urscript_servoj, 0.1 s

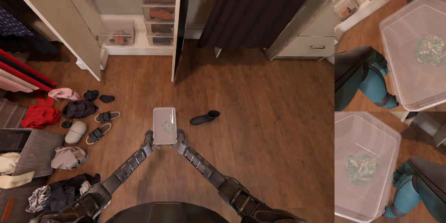R joints -1 11 -45 66 -35 -36 77, 370 -93 151, 0 5 -100, 100 -7 0, 53, tips 13 14 124, 20 82 125, 4 82 125, -13 83 122. L joints -5 14 -41 70 -35 -35 78, 361 131 151, 0 -6 -100, -99 -13 1, 55, tips 12 -12 124, 20 -82 125, 4 -82 125, -12 -82 122. Torso joints 12. Base. Head 0 69. Camera 216 0 1150, 36 0 -93, 0 -100 0
servoj([-0.0256, 0.1977, -0.7890, 1.1488, -0.6098, -0.6227, 1.3511]) # right
rq_move(115) # right
set_thumb([0.013, 0.014, 0.124]) # right
set_index([0.020, 0.082, 0.125]) # right
set_middle([0.004, 0.082, 0.125]) # right
set_ring([-0.013, 0.083, 0.122]) # right
servoj([-0.0914, 0.2488, -0.7165, 1.2149, -0.6033, -0.6116, 1.3614]) # left
rq_move(109) # left
set_thumb([0.012, -0.012, 0.124]) # left
set_index([0.020, -0.082, 0.125]) # left
set_middle([0.004, -0.082, 0.125]) # left
set_ring([-0.012, -0.082, 0.122]) # left
set_torso([0.012])
set_base([0.000, 0.000, 0.0000])
set_head([-0.0004, 1.1983])

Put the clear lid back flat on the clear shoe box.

servoj([-0.0180, 0.1851, -0.7936, 1.1223, -0.6361, -0.6029, 1.3631]) # right
rq_move(112) # right
set_thumb([0.015, 0.013, 0.125]) # right
set_index([0.021, 0.082, 0.125]) # right
set_ring([-0.013, 0.083, 0.121]) # right
servoj([-0.0882, 0.2299, -0.7126, 1.1931, -0.6249, -0.6105, 1.3776]) # left
set_thumb([0.015, -0.012, 0.124]) # left
set_index([0.021, -0.082, 0.125]) # left
set_ring([-0.012, -0.083, 0.122]) # left
set_base([0.000, 0.000, 0.0003])
